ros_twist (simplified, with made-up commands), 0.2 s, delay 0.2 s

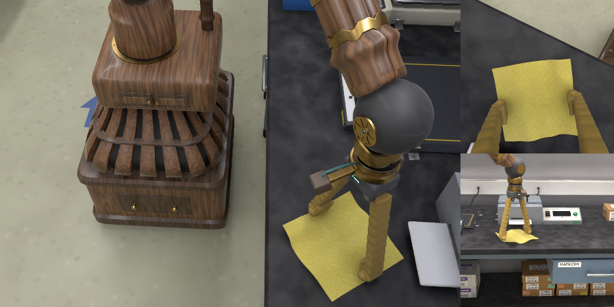R 744 499 876, 0 0 -100, -84 -54 0, 123. Camera 1150 318 1628, -61 -3 -79, -6 100 0

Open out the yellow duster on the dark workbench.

twist: {linear: {x: -0.004, y: -0.003, z: 0.015}, angular: {x: -0.14, y: 0.18, z: 0.00}}
gripper: {position: 0.129}
